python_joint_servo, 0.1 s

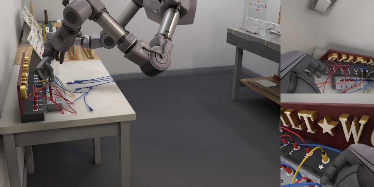R joints 31 13 65 53 -82 -5, 572 -227 81, -35 58 -73, 93 29 -22, 5, tips 15 32 124, 22 61 125, 5 43 74, -11 40 66, -27 38 59. L joints 29 38 112 84 -100 69, 498 250 369, -33 -83 -46, -84 2 55, 96, tips 15 12 123, 26 -105 124, 5 -106 125, -16 -106 122, -40 -102 103. Torso joints 586. Base. Camera 580 1627 648, -25 -91 -34, -96 26 0
right.servo_j([0.534, 0.224, 1.134, 0.925, -1.433, -0.085])
right.gripper.move(0.005)
right.move_thumb(0.015, 0.032, 0.124)
right.move_index(0.022, 0.061, 0.125)
right.move_middle(0.005, 0.043, 0.074)
right.move_ring(-0.011, 0.040, 0.066)
right.move_little(-0.027, 0.038, 0.059)
left.servo_j([0.511, 0.659, 1.947, 1.467, -1.751, 1.201])
left.gripper.move(0.096)
left.move_thumb(0.015, 0.012, 0.123)
left.move_index(0.026, -0.105, 0.124)
left.move_middle(0.005, -0.106, 0.125)
left.move_ring(-0.016, -0.106, 0.122)
left.move_little(-0.040, -0.102, 0.103)
torso.move(0.586)
base.move(0.000, 0.000, 0.000)

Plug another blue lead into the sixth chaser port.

right.servo_j([0.535, 0.224, 1.133, 0.925, -1.433, -0.086])
right.gripper.move(0.001)
right.move_thumb(0.015, 0.036, 0.124)
right.move_index(0.022, 0.058, 0.125)
right.move_ring(-0.012, 0.040, 0.066)
right.move_little(-0.027, 0.037, 0.059)
